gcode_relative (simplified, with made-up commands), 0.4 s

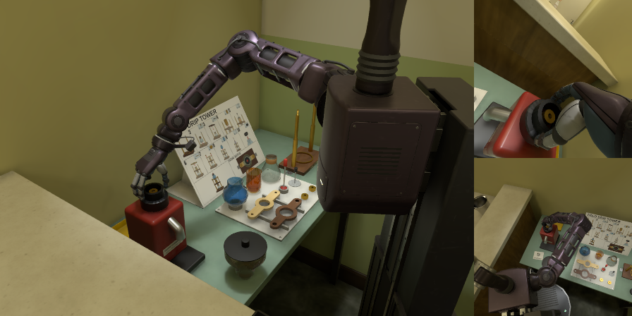R 530 -205 251, 0 0 -100, 70 71 0, 64, tips 13 1 104, 20 78 106, 5 78 105, -8 34 55, -18 33 49. Base. Camera 241 658 860, 6 -86 -50, -100 -7 0

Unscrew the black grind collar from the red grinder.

G91 G1 X-1.0 Y0.1 Z-0.3 A-0.2 B0.2 C-12.6 S64.1
